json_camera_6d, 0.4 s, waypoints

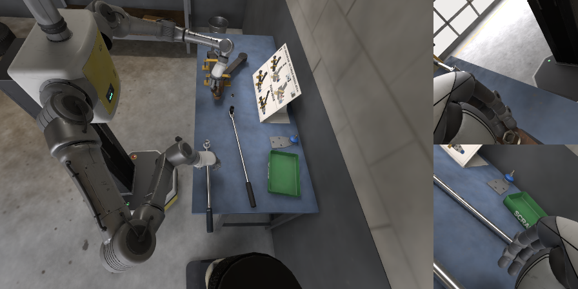R -48 98 956, -7 49 87, 97 -19 18, 43, tips 14 21 134, 25 81 135, 7 80 136, -11 81 131. L -15 -375 1287, -7 50 87, 42 -77 48, 24, tips 15 -30 134, 26 -71 136, 7 -71 135, -11 -43 71. Base. Camera 1025, 7 -50 -87
{"right": {"position": [-0.048, 0.098, 0.956], "rotation": [-0.252, -0.850, 0.463, 0.965, -0.188, 0.181], "gripper": 0.043, "thumb": [0.014, 0.021, 0.134], "index": [0.025, 0.081, 0.135], "middle": [0.007, 0.080, 0.136], "ring": [-0.011, 0.081, 0.131]}, "left": {"position": [-0.015, -0.375, 1.287], "rotation": [-0.906, -0.394, 0.152, 0.417, -0.774, 0.477], "gripper": 0.024, "thumb": [0.015, -0.030, 0.134], "index": [0.026, -0.071, 0.136], "middle": [0.007, -0.071, 0.135], "ring": [-0.011, -0.043, 0.071]}, "base": [0.000, 0.000, 0.000]}

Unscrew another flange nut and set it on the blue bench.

{"right": {"position": [-0.048, 0.098, 0.956], "rotation": [-0.252, -0.850, 0.463, 0.965, -0.188, 0.181], "gripper": 0.043, "thumb": [0.014, 0.020, 0.135], "index": [0.025, 0.080, 0.135], "middle": [0.007, 0.080, 0.136], "ring": [-0.011, 0.081, 0.131]}, "left": {"position": [-0.015, -0.375, 1.287], "rotation": [-0.910, -0.388, 0.147, 0.409, -0.777, 0.479], "gripper": 0.013, "thumb": [0.016, -0.036, 0.134], "index": [0.026, -0.065, 0.136], "middle": [0.007, -0.066, 0.135], "ring": [-0.011, -0.043, 0.071]}, "base": [0.000, 0.000, 0.000]}
